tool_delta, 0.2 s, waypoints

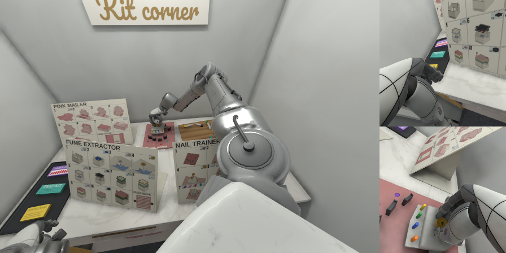R -233 595 693, 0 100 0, -99 0 16, 18, tips 16 35 134, 26 67 136, 7 71 135, -11 43 66. L -411 527 58, 0 100 0, 79 0 -61, 104, tips 9 10 133, 25 -112 135, 6 -113 135, -11 -113 131. Base. Head -53 41. Camera 660, 0 66 75, 100 0 0

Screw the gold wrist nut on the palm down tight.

R500500499499499554485t501513496i498492498m500496499r500501497 L500500500 B500500500 E501500
